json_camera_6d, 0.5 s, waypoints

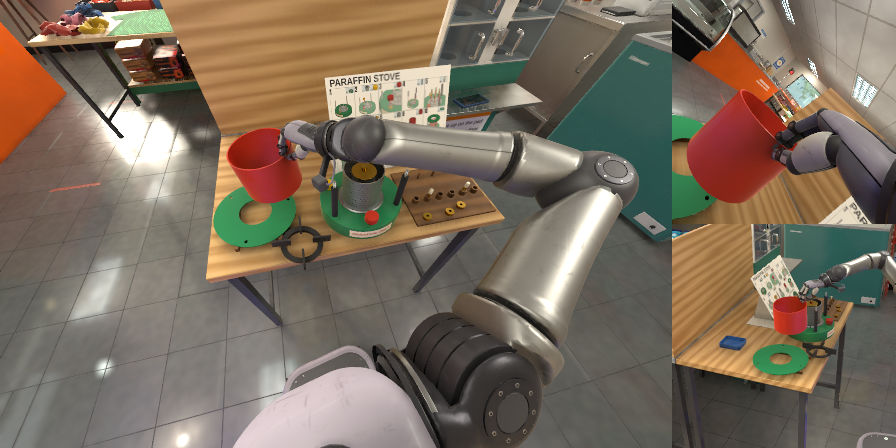R -103 -147 489, -41 25 88, -71 -70 -14, 0, tips 10 38 103, 20 44 104, 6 48 105, -8 35 48. Base. Head -22 55. Camera 560, 0 -57 -82
{"arm": {"position": [-0.103, -0.147, 0.489], "rotation": [-0.574, 0.674, -0.464, -0.706, -0.695, -0.136], "gripper": 0.000, "thumb": [0.010, 0.038, 0.103], "index": [0.020, 0.044, 0.104], "middle": [0.006, 0.048, 0.105], "ring": [-0.008, 0.035, 0.048]}, "base": [0.000, 0.000, 0.000], "head": [-0.386, 0.961]}

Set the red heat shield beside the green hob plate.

{"arm": {"position": [-0.188, -0.090, 0.571], "rotation": [-0.464, 0.727, -0.507, -0.759, -0.621, -0.196], "gripper": 0.000, "thumb": [0.022, 0.075, 0.074], "index": [0.015, 0.023, 0.091], "middle": [0.004, 0.024, 0.087], "ring": [-0.008, 0.035, 0.048]}, "base": [0.000, 0.000, 0.000], "head": [-0.384, 0.961]}
